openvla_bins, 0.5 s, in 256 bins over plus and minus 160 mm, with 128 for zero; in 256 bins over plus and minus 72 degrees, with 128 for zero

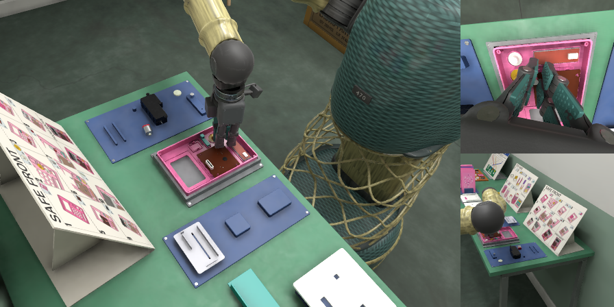R -14 -38 1002, -8 62 78, 24 77 -59, 10. Camera 799, 8 -62 -78

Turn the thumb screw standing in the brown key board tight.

125 135 124 121 190 205 16
